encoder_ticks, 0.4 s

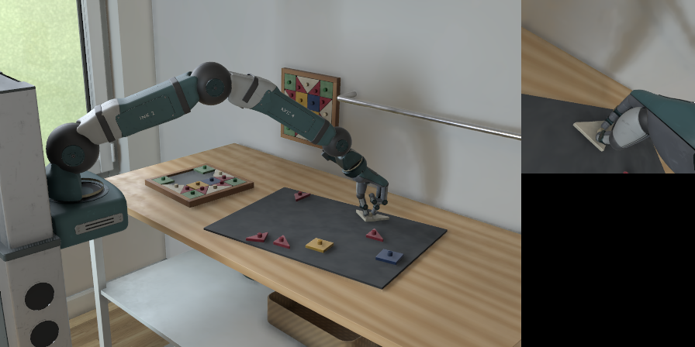R joints 24 62 62 19 0, 749 -284 30, 0 0 -100, 92 -40 0, 0, tips 15 35 125, 16 57 126, 6 44 72. Torso joints 572. Base. Camera -488 -1322 710, 60 73 -34, 77 -64 0
2316,2751,2753,2268,2047,0,15,35,125,16,57,126,6,44,72,572,0,0,2048

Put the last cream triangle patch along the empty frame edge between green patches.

2308,2710,2793,2270,2046,0,16,41,123,17,52,124,6,44,70,572,0,0,2048
